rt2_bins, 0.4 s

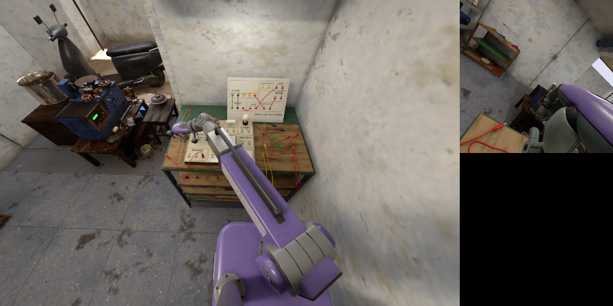R 558 479 1029, 5 35 -94, 15 92 35, 7, tips 18 29 104, 18 66 105, 7 36 87, -9 32 79, -18 32 70. Base. Head 2 55. Camera 28 175 1666, 58 2 -82, 4 -100 0

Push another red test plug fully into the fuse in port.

0 126 179 107 103 50 164 236 128 128 128 128 128 128 128 128 128 128 128 128 128 128 128 128 128 128 128 128
